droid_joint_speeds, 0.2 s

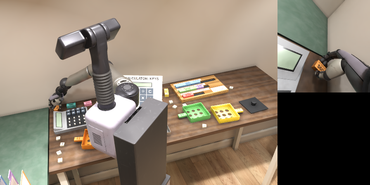R joints 94 36 53 64 -70 -24 0, 648 -188 25, 0 0 -100, 93 37 0, 30, tips 13 18 105, 20 61 105, 5 61 105, -8 34 55. Torso joints 824. Base. Camera -464 546 995, 45 -67 -59, -85 -53 -5

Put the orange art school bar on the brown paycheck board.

[-0.03, -0.01, 0.01, -0.03, 0.02, 0.01, -0.03, 0.73, 0.000, 0.019, 0.000, 0.001, -0.016, 0.000, 0.000, -0.021, 0.000, 0.000, 0.000, 0.000, 0.000, 0.000, 0.000, 0.00]
